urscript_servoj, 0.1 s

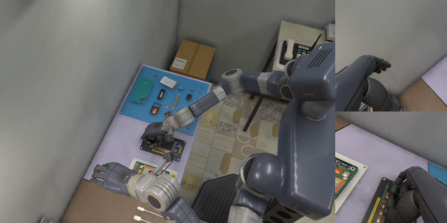R joints 12 50 -83 82 22 -60 71, 505 95 828, -5 27 -96, 99 16 0, 2, tips 18 34 106, 19 58 108, 7 44 64, -10 42 57, -22 41 52. L joints 92 85 -57 110 82 -73 17, 453 390 1157, 26 0 -97, -97 0 -26, 96, tips 15 12 123, 21 -106 124, 4 -106 125, -12 -107 122, -28 -104 102. Torso joints 584. Base. Camera 195 613 2029, 23 -50 -84, -88 -48 4
servoj([0.2088, 0.8704, -1.4415, 1.4255, 0.3893, -1.0411, 1.2351]) # right
rq_move(250) # right
set_thumb([0.018, 0.034, 0.106]) # right
set_index([0.019, 0.058, 0.108]) # right
set_middle([0.007, 0.044, 0.064]) # right
set_ring([-0.010, 0.042, 0.057]) # right
set_little([-0.022, 0.041, 0.052]) # right
servoj([1.6011, 1.4903, -0.9912, 1.9277, 1.4282, -1.2728, 0.2982]) # left
rq_move(0) # left
set_thumb([0.015, 0.012, 0.123]) # left
set_index([0.021, -0.106, 0.124]) # left
set_middle([0.004, -0.106, 0.125]) # left
set_ring([-0.012, -0.107, 0.122]) # left
set_little([-0.028, -0.104, 0.102]) # left
set_torso([0.584])
set_base([0.000, 0.000, 0.0000])

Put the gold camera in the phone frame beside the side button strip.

servoj([0.2082, 0.8654, -1.4432, 1.4192, 0.3847, -1.0337, 1.2345]) # right
rq_move(255) # right
set_thumb([0.018, 0.038, 0.104]) # right
set_index([0.019, 0.055, 0.106]) # right
set_middle([0.007, 0.044, 0.065]) # right
set_little([-0.021, 0.041, 0.052]) # right
set_base([0.000, 0.000, 0.0001])
